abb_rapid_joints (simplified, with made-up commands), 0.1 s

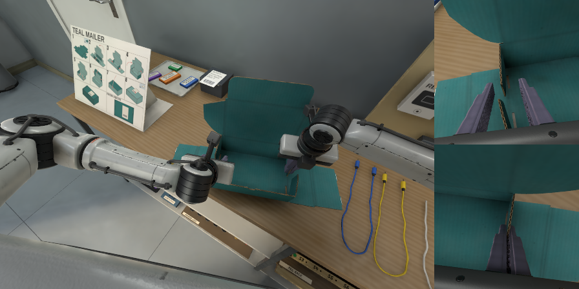R joints 62 38 -77 103 57 -85 66, 482 -161 39, 20 -1 -98, -5 -100 0, 2. L joints 63 30 -101 119 12 -84 96, 474 73 49, 71 -4 -70, -6 -100 0, 44. Torso joints 391. Base. Head 10 52. Camera 140 14 554, 61 11 -79, 17 -98 0
T_ROB_R: MoveAbsJ [61.5,38.0,-76.8,103.3,56.8,-85.4,66.1], v10, fine, tool0;
T_ROB_R: g_MoveTo 2.0;
T_ROB_L: MoveAbsJ [63.0,29.8,-100.6,118.9,12.1,-84.4,96.4], v10, fine, tool0;
T_ROB_L: g_MoveTo 44.4;
Set_torso [391.3];
Set_base [0.0,0.0,0.0];
Set_head [10.0,52.0];

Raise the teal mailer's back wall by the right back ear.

T_ROB_R: MoveAbsJ [60.7,37.0,-77.2,99.5,58.8,-84.4,63.5], v200, fine, tool0;
T_ROB_R: g_MoveTo 0.3;
T_ROB_L: MoveAbsJ [63.0,29.7,-100.5,118.3,12.3,-84.0,96.2], v30, fine, tool0;
T_ROB_L: g_MoveTo 4.4;
Set_torso [390.3];
Set_base [0.0,-0.1,0.0];
Set_head [9.8,51.9];
